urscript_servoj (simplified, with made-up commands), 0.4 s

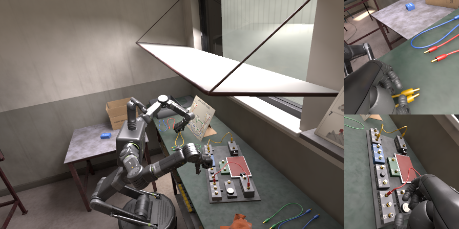R joints 129 67 -96 70 121 -88 -41, 516 -427 225, -2 2 -100, 63 77 0, 14, tips 17 26 106, 17 67 107, 6 44 74, -10 40 66, -21 39 60. L joints 125 53 -128 102 115 -110 -130, 376 377 28, -1 34 -94, 100 3 0, 3, tips 18 -34 107, 18 -62 107, 6 -44 75, -10 -40 67, -21 -39 59. Torso joints 175. Base. Camera 471 -1361 1025, -7 90 -42, 99 2 -13
right: servoj([2.2600, 1.1708, -1.6669, 1.2284, 2.1076, -1.5385, -0.7191])
right: rq_move(217)
right: set_thumb([0.017, 0.026, 0.106])
right: set_index([0.017, 0.067, 0.107])
right: set_middle([0.006, 0.044, 0.074])
right: set_ring([-0.010, 0.040, 0.066])
right: set_little([-0.021, 0.039, 0.060])
left: servoj([2.1886, 0.9257, -2.2360, 1.7757, 2.0070, -1.9135, -2.2668])
left: rq_move(246)
left: set_thumb([0.018, -0.034, 0.107])
left: set_index([0.018, -0.062, 0.107])
left: set_middle([0.006, -0.044, 0.075])
left: set_ring([-0.010, -0.040, 0.067])
left: set_little([-0.021, -0.039, 0.059])
set_torso([0.175])
set_base([0.000, 0.000, 0.0000])

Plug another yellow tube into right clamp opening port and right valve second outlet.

right: set_middle([0.006, 0.044, 0.075])
right: set_ring([-0.009, 0.040, 0.066])
right: set_little([-0.022, 0.039, 0.059])
left: servoj([2.1686, 0.8576, -2.2011, 1.7007, 2.0617, -1.9195, -2.2440])
left: rq_move(219)
left: set_thumb([0.018, -0.027, 0.106])
left: set_index([0.018, -0.067, 0.107])
left: set_middle([0.005, -0.044, 0.074])
set_base([0.000, 0.000, 0.0003])
